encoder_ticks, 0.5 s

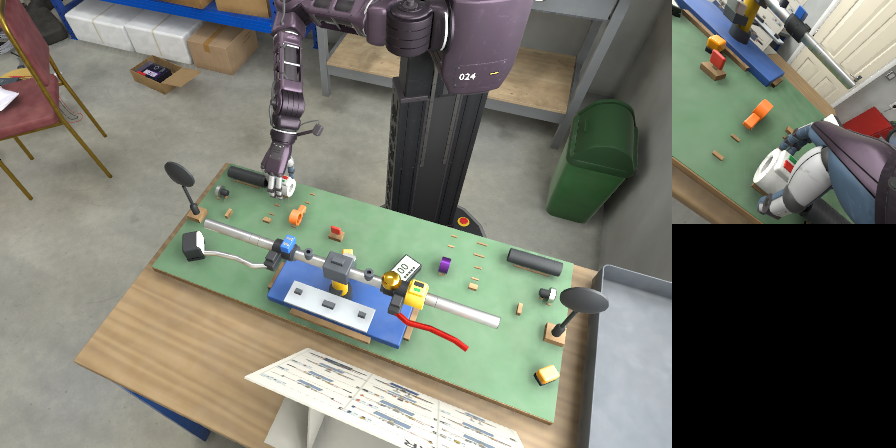R joints 92 137 -124 125 40 -33 45, 178 -483 893, 1 0 -100, 85 -52 1, 60, tips 13 3 105, 20 76 106, 5 76 105, -8 34 55, -18 33 50. Torso joints 704. Base. Camera 937 -409 1725, -59 4 -80, 13 99 -5
3095,3606,634,3475,2499,1669,2561,60,13,3,105,20,76,106,5,76,105,-8,34,55,-18,33,50,704,0,0,2048

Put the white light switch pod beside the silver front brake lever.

3098,3606,631,3475,2498,1669,2560,50,13,9,105,20,71,106,5,68,105,-8,34,55,-18,33,50,704,0,0,2048
